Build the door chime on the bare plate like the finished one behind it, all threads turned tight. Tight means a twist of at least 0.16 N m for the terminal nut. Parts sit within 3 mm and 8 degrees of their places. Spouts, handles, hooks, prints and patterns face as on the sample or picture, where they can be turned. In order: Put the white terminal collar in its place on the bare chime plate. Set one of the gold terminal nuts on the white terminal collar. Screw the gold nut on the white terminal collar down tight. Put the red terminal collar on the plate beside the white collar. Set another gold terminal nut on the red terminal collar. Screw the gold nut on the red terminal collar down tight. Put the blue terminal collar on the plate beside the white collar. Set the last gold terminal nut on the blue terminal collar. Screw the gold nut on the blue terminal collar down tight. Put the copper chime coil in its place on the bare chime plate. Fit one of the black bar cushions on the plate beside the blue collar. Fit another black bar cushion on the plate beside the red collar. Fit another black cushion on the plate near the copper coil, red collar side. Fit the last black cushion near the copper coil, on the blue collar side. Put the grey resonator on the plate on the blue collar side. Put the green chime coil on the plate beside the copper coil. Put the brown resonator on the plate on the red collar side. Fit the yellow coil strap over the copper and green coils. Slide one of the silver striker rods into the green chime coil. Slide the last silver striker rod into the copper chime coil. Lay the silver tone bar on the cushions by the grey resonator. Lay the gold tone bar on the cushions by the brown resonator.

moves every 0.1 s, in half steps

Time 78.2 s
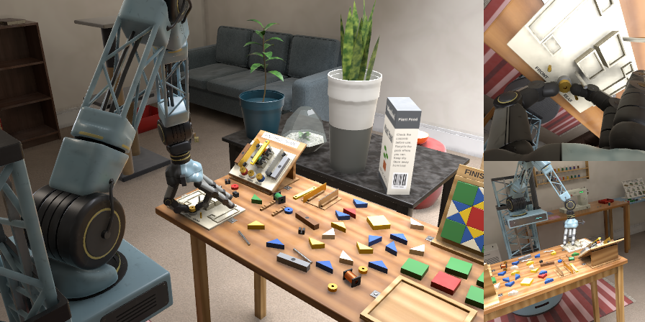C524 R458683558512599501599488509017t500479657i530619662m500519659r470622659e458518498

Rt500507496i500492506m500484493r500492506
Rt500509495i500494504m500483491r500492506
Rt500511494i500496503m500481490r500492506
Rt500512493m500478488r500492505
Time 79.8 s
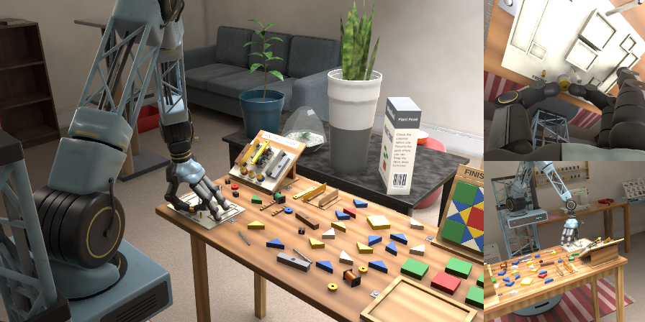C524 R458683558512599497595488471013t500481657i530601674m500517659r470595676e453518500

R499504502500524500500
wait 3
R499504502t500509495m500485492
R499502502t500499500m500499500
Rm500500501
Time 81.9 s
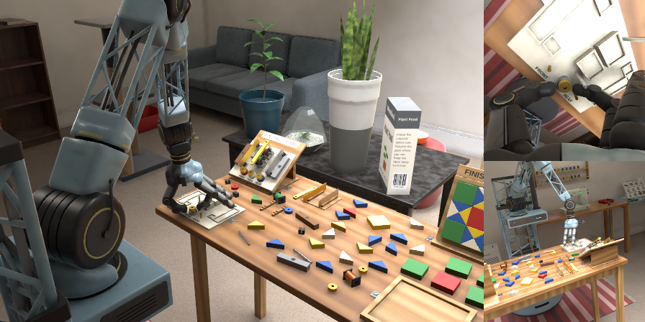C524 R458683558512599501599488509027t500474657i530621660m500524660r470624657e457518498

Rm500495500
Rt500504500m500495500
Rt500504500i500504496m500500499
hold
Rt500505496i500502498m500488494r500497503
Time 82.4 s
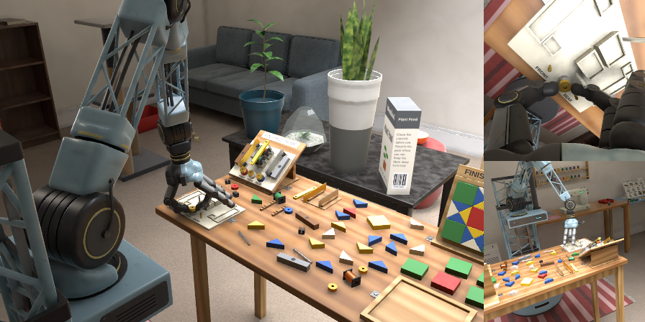C524 R458683558512599501599488509020t500479659i530620661m500522660r470625657e457518498

Rt500511492i500499501m500476487r500493506
Rt500516489i500496503m500469481r500493506
Ri500494505m500472482r500492506
Rt500516490i500493505m500471482r500492506
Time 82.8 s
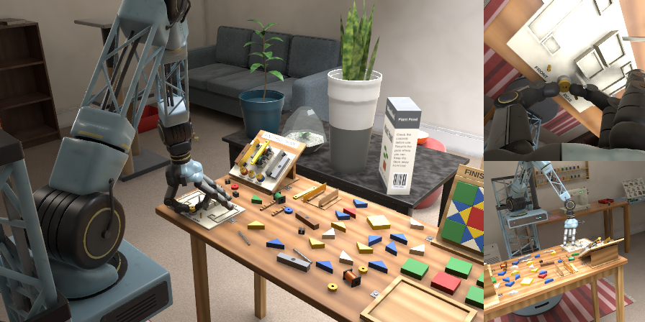C524 R458683558512599501599488509014t500481657i530616665m500518659r470618663e457518498

Rt500516491i500492506r500492506
Ri500493504r500492505
Ri500495503r500492505
R497502501499506502500r500492505
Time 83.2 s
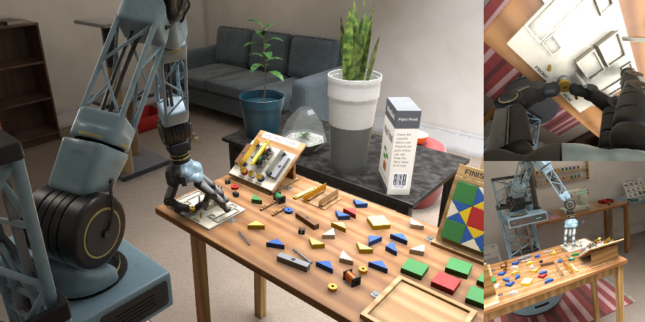C524 R458683558513599501599487510014t500481657i530607671m500518659r470607670e457518498

R497502501499516502500i500494503r500492505
R497504501500524500500
R497504501500528500500
R497504501500528500500i500495503r500498501
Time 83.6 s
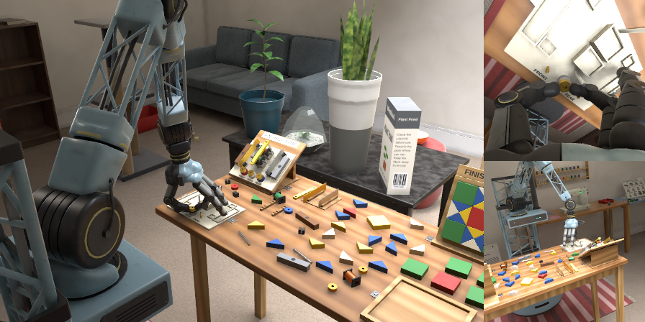C524 R458683558513599500599487496014t500481657i530601673m500518660r470600674e455518499

R500504500499528502500e502492490
R500502500499528502500
R499504502499528502500
R499504502502528501500
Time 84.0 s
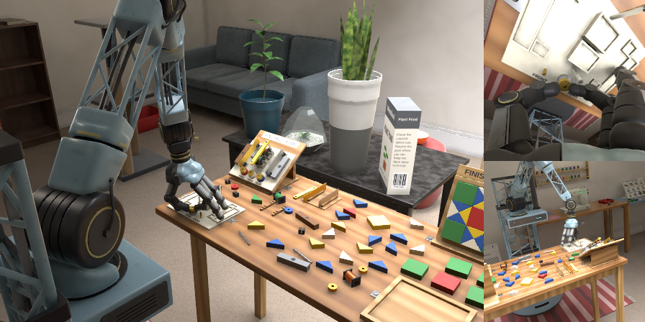C524 R458683558512599497597488480013t500481657i530598676m500517659r470599675e454518499

R499504502502528501500
R499504502500524500500
hold
hold
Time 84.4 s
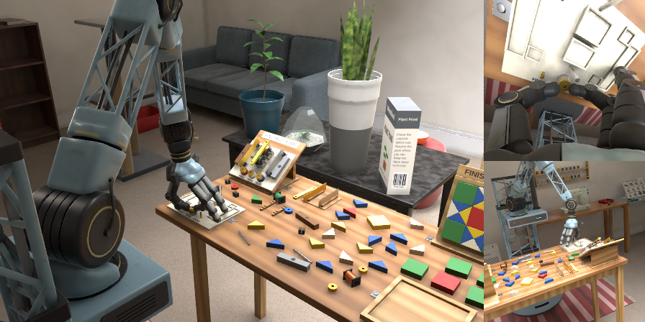C524 R458683558512599496592487464013t500481657i530597676m500517659r470599675e452518500

hold
R499504502t500508495m500485492
Rt500501500m500499500
Rt500499500m500500501
Rm500501500
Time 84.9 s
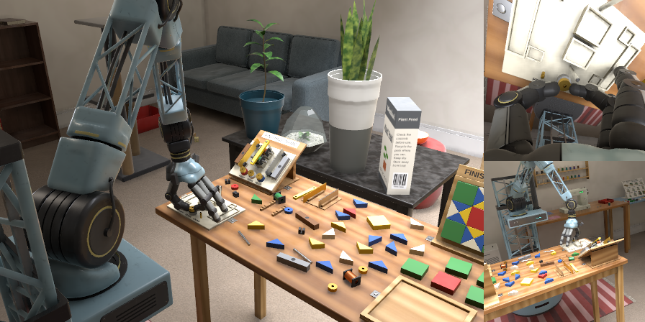C524 R457683558512599496592487464016t500479657i530597676m500519660r470599675e452518500

Rt500499500
R500504500t500499500m500500499
Rt500495500i500502499m500504500r500502499
Rt500493500i500514492m500505501r500513492
Rt500495500i500516491m500506501r500516490
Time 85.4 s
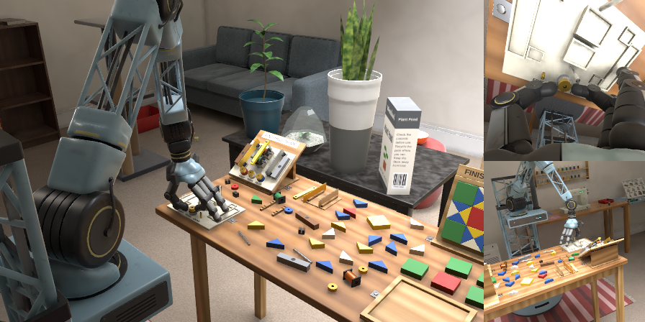C524 R457683558512599496592488464025t500474657i530605672m500523659r470606671e452518500

Rt500498500i500514491m500502501r500515490
Ri500509493r500513490
R502502501500492500500i500506495r500510492
R504500502500474500500i500506495r500507494
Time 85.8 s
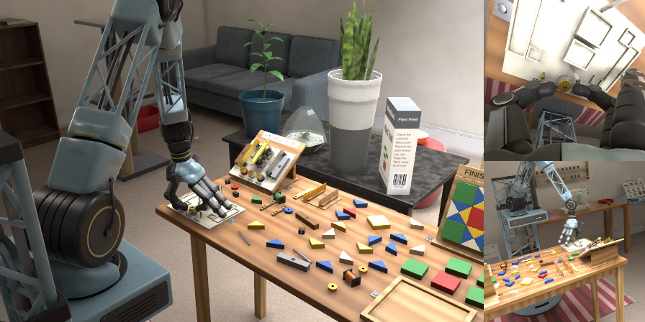C524 R458683558512599496593488465028t500473657i530613666m500524660r470621660e453518500

R504500502499460502500i500506495
R503500503499454502500r500502498e527490475
R505502504500454500500
R505502504502456501500i500505496
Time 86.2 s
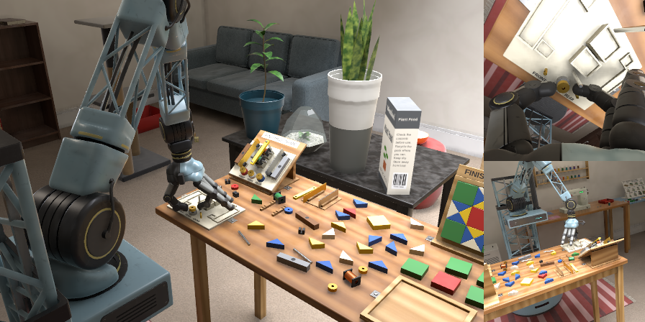C524 R458683559512599499599488494028t500473657i530615665m500524660r470624657e457518498

R504502502502468501500
R502502501500484500500i500505496
Rt500503501i500508493m500496500
R498502499500500500500t500500501m500495500
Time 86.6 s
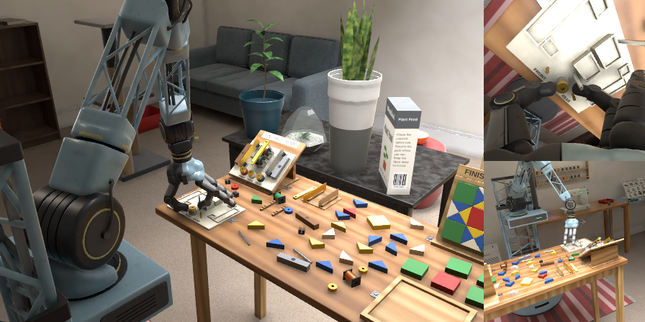C524 R459682559512599501599488509025t500474658i530621660m500523660r470625657e458518497

Rm500495500
Rt500499500m500495500
Rm500495500
Rm500495500
Rt500504499i500502498m500495498r500499501
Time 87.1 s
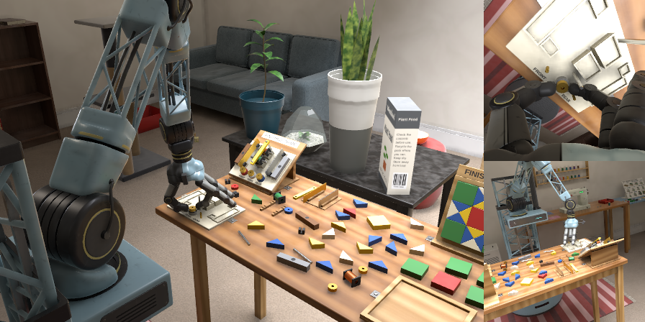C524 R459682559512599501599488509020t500474658i530623659m500516661r470625657e458518497

Rt500511495i500499501m500485491r500494505
Rt500518491i500495504m500476483r500493506
Rt500519490i500492506m500473482r500492506
Rt500520489i500491507m500472482r500492506
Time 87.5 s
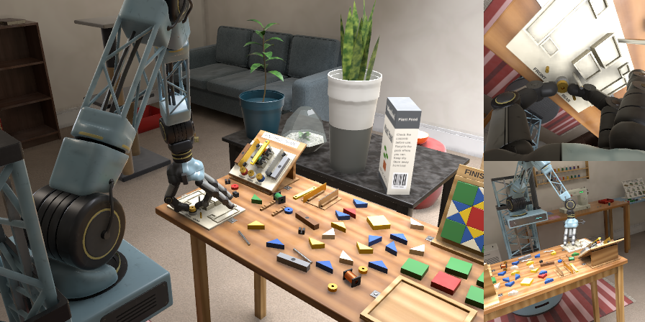C524 R459682559512599501599488509016t500476658i530616664m500515659r470617663e458518497

Ri500492506r500492506
Ri500492505r500492505
Ri500493504r500492505
Ri500494504r500492505
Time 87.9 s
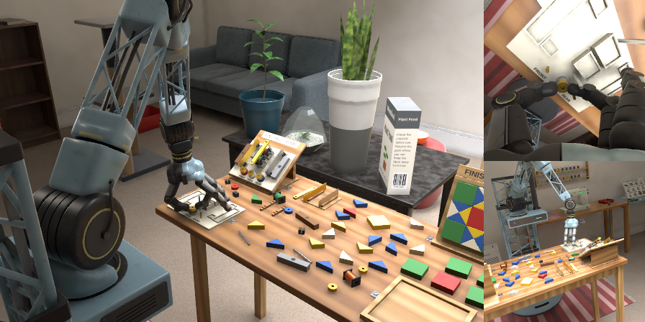C524 R459682559512599501599488509015t500477658i530607670m500515660r470608669e458518497

R500504500500502500500i500493504r500492505
R500504500500510500500r500492505
R500504500500520500500i500497501r500493503
R500504500501524498500i500497501
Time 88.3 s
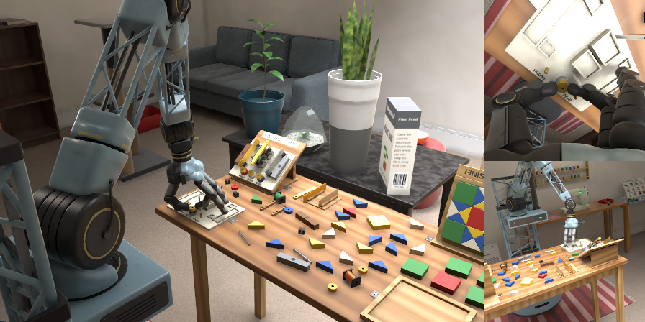C524 R459682559512599500599488502015t500477658i530600674m500515660r470599675e457518498

R500504500501526498500i500497501r500497501
R500504500500528500500i500496502r500498501
R500506500500528500500i500496502e499494493
R501506498500528500500
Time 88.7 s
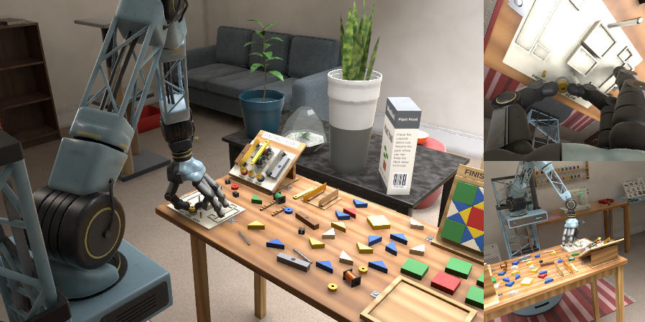C524 R459682559512599498598488482014t500477658i530596676m500515660r470595676e455518499

R501506498500528500500
R500506500500528500500
R500506500500526500500
R500506500500518500500
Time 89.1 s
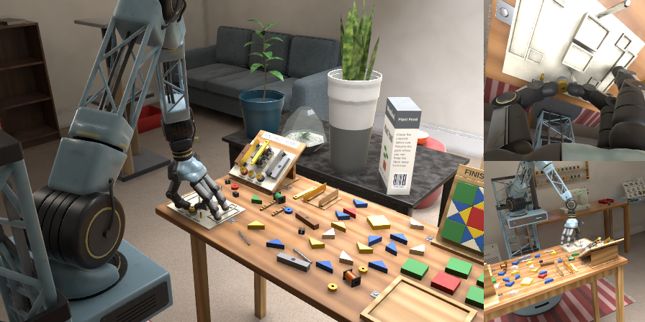C524 R459682559511599496593488465014t500478658i530595676m500515660r470595676e454518499

hold
hold
R500504500t500514492m500478487
Rt500505497m500492496
Rt500499500m500500501
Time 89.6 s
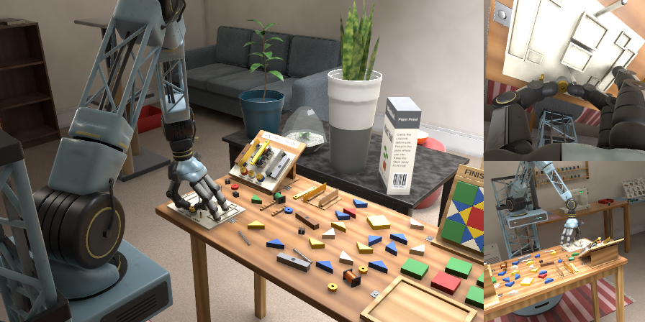C524 R459682559511599496593488464014t500477658i530595676m500515660r470595676e454518499

Rm500501500
R500504500t500499500
Rt500499500m500502500
Rt500496500m500504500
Rt500493500i500510495m500509500r500510495
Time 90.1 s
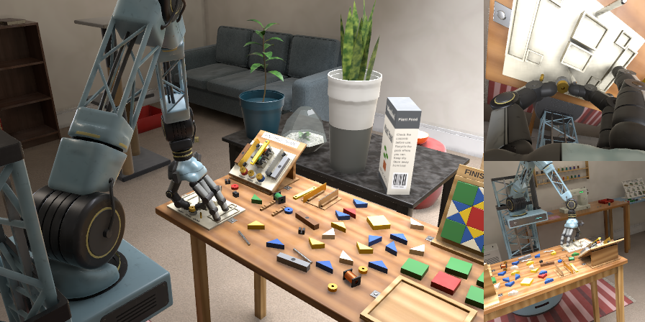C524 R459682559511599496592488463018t500475658i530595676m500517660r470595676e454518500

Ri500517491r500517491
Rt500498500i500517490r500517490
Rt500502500i500515490m500501500r500516489
Ri500512491r500514489
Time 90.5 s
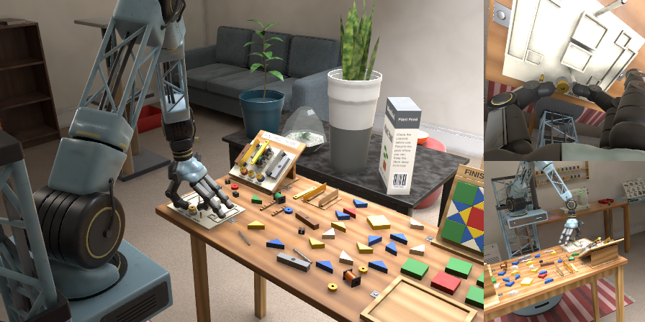C524 R459682559511599496592488463029t500472657i530616664m500524660r470616664e454518500

Ri500510492r500511492
R497488497t500498500i500506494m500504500
R494464493r500503498
R497446501498492499500i500503497
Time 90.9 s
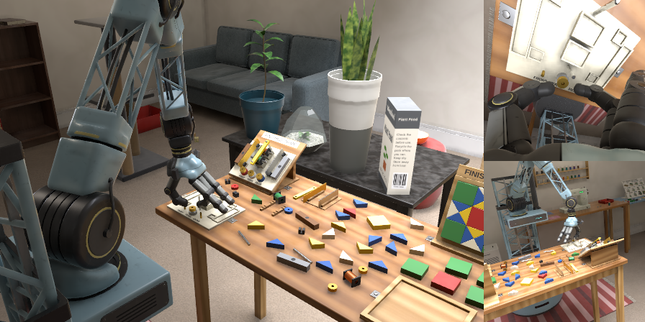C524 R458678558511599496592488464033t500471657i530620661m500527660r470625657e453516497

R508442517496476498500i500503497
R519456530495456498500i500503497
R522472529493438497500i500503497e530492476
R520484529492426499500i500503497r500501499e535500485
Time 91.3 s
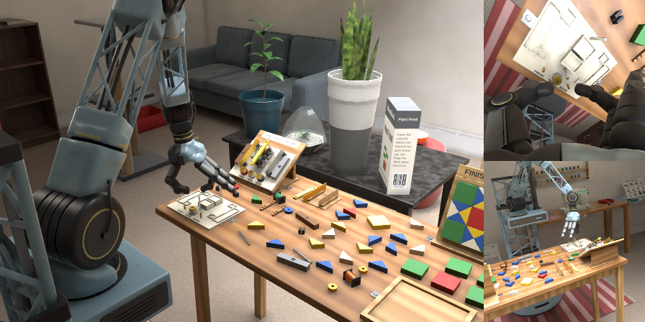C524 R461669563515599496599485497034t500470657i530619662m500528660r470624658e456514493

R523490532492422499500i500503497e534502487
R527488538493422497500i500506494e533504489
R529488539491422496500i500507494
R532490542491422496500r500502498
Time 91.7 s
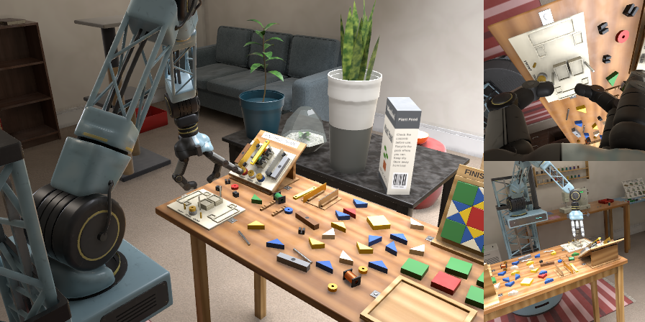C524 R466667570517599498589485544035t500470657i530619662m500528660r470623658e464516493

R532490542493422497500i500504497
R532492542493422497500i500503497
R532496542493422497500e546516490
R531500544495422496500
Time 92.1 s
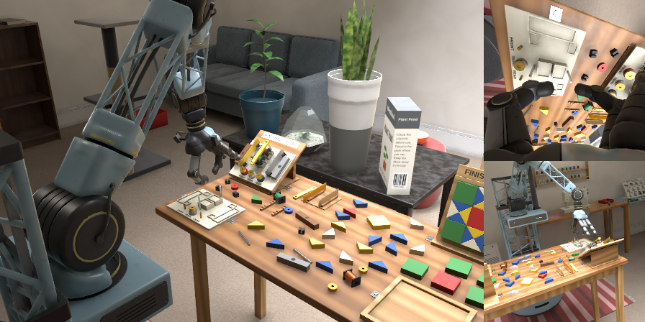C524 R473665580519598503546488588035t500470657i530624657m500528660r470623659e472520493

R532504540499422493500
R531506540501422492500
R531512540504422491500
R532516542504422491500e547518483
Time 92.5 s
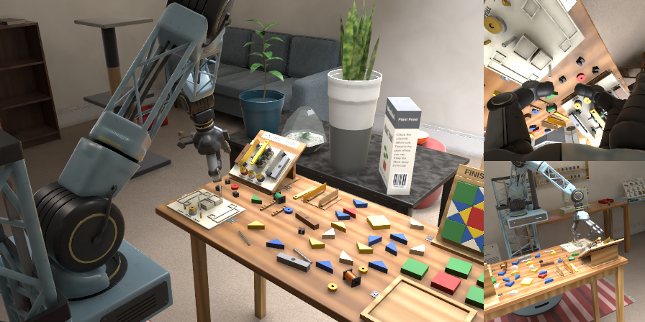C524 R478666588519597513500487599035t500470657i530625657m500528660r470623659e480525492

R532516541504422491500e556524481
R532516541504422491500
R531516538504422491500
R527516534503422493500
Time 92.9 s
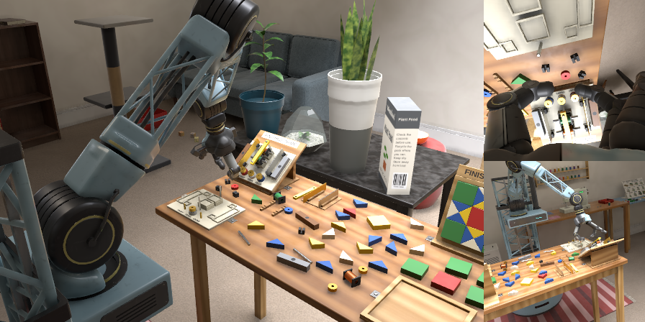C524 R485669597514596525441487580035t500470657i530625657m500528660r470623659e491532490

R525516528503424493500
R525522528503430493500e571548472
R527532534505444493500e564558484
R525544533503462497500
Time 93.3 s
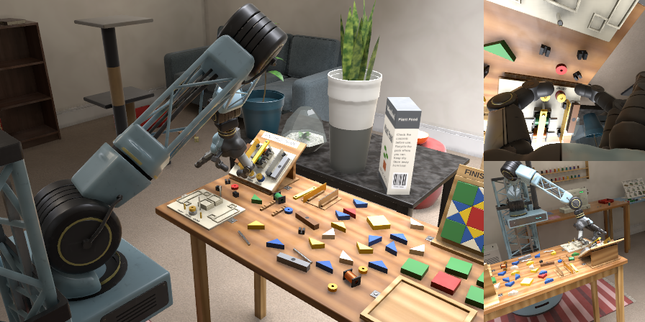C524 R489672602506595531414489549035t500470657i530625657m500528660r470623659e505543488

R515550520
R503542508
R499526502
R501510498501500498500
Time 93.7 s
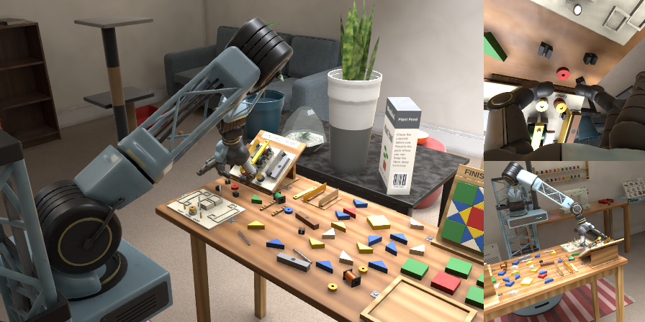C524 R491680605504595532410489542035t500470657i530625657m500528660r470623659e508550490

hold
hold
hold
hold
R496516498
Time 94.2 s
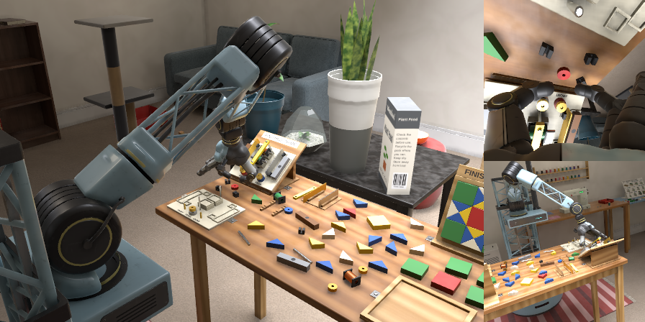C524 R491680605504595532410490542035t500470657i530625657m500528660r470623659e508550490

R495532496
R495540496
R499534497
R498520499
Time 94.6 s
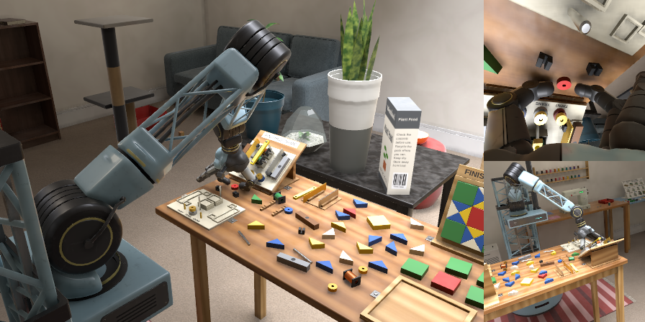C524 R490687604504595532410490542035t500470657i530625657m500528660r470623659e508552493

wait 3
R500504500
hold
R500504500t500503500m500497500r500502498
Rt500505500m500495500
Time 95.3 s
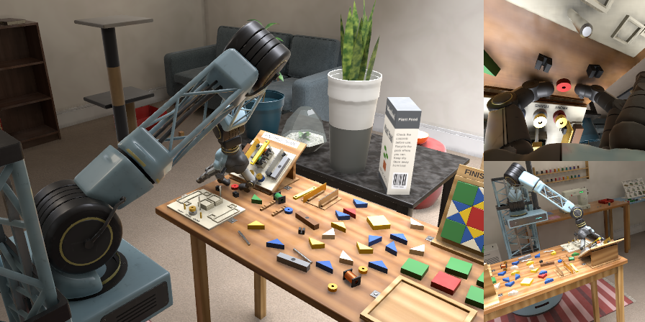C524 R490687604504595532410490542034t500471657i530625657m500528660r470623659e508553493

Rt500504501
Rt500503501m500496501
Rt500502500m500496500
Rt500503500m500495500
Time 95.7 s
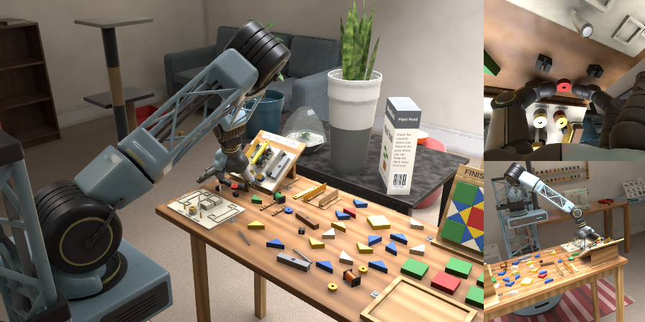C524 R490687604504595532410490542024t500475658i530625657m500522660r470622660e508553493

Rt500503500m500495500
Rt500504500m500495500
Rt500500499i500499501m500499499
R500504500t500500499i500494505m500498498r500499500
Ri500493506r500498502
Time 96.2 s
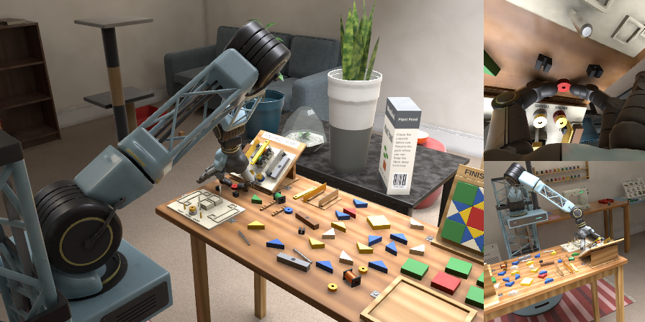C524 R490687604504595532410490542020t500476658i530623658m500519660r470621660e508553493

R500504500t500502500i500492506m500496499r500497502
Ri500492506
hold
Ri500495503r500502498
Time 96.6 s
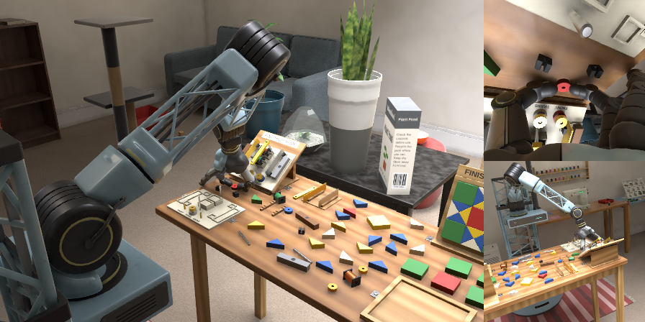C524 R490687604504595532410490542019t500476658i530614665m500519660r470613667e508553493

hold
hold
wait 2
R500500500
R500496500
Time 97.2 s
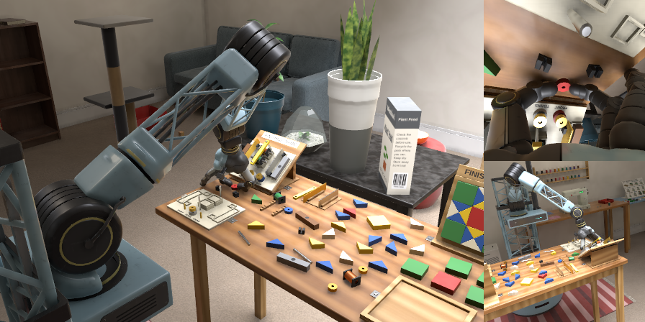C524 R490687604504595532410490542018t500476658i530611667m500518660r470611668e508552493

R500488500
R495470496
R487448490
R472426475500504500500
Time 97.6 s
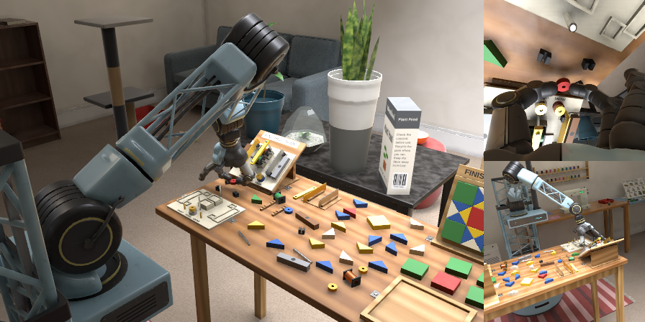C524 R489681603504595532410490542018t500477658i530611667m500518660r470611668e507548491

R459420460499510502500e468416453
R449436451499526502500e445408465
R446462448500544500500e421410485
R441482450498554499500e404416499
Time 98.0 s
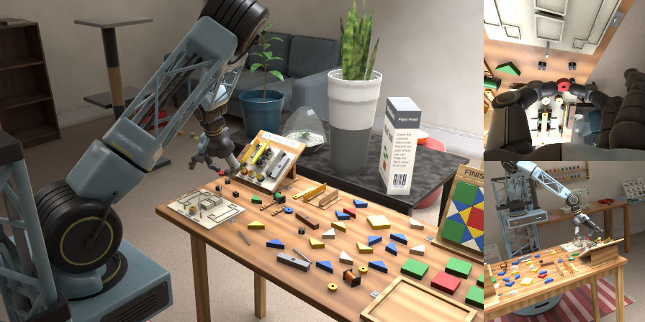C524 R479668593511594531421489561018t500477658i530611667m500518660r470611668e496532486

R437490444498554499500e400424504
R435498439497554501500e404434504
R430506436499556502500e410446506
R430518436500558500500e418462512
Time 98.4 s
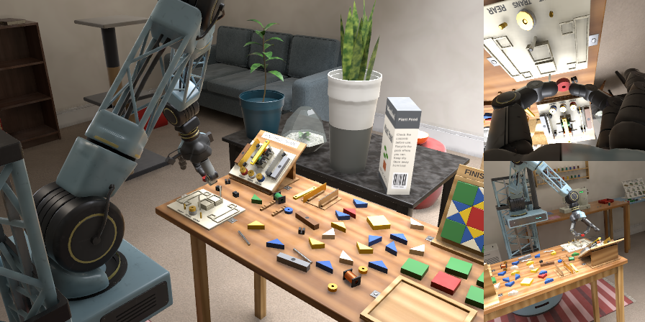C524 R466667581521595525450489586018t500477658i530611667m500518660r470611668e477520488

R430528436498558499500
R433534438498558499500
R439538445497558501500
R455542458497542501500
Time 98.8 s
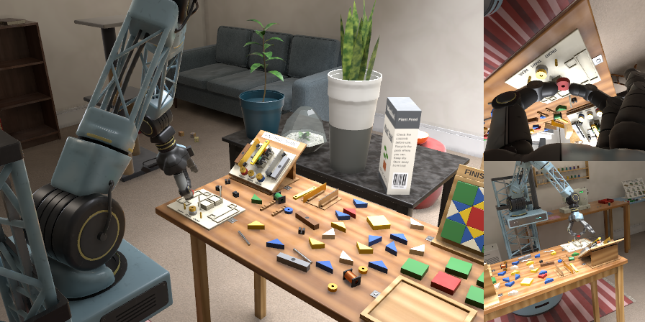C524 R454673569529595514487489599017t500477658i530611667m500517660r470611668e463517495

R474544475
R490532489
hold
hold
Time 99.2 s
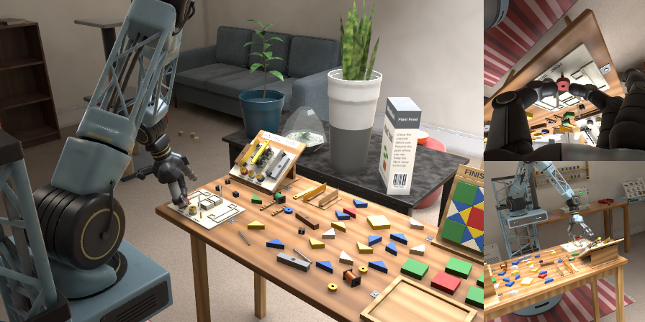C524 R451678567530595512491490599017t500477658i530611667m500517660r470611668e460520499

R500502500
hold
R498504499497500501500
R496504500490500502500
R496504500488500503500
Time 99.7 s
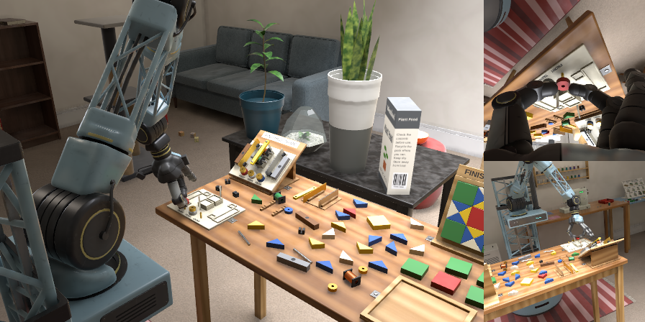C524 R451678566529595510491493599017t500477658i530611667m500517660r470611668e461521500

R497506501490500502500
R498510499
R498516499
R500518500
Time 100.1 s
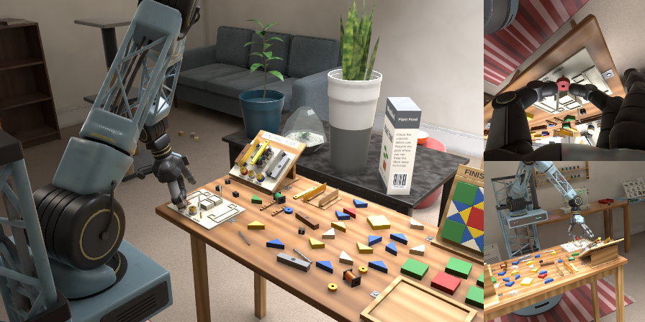C524 R450680566528596506491497600017t500477658i530611667m500517660r470611668e463523501

R500518500t500502499i500499501m500497499
R500518500
R500520500
R500518500
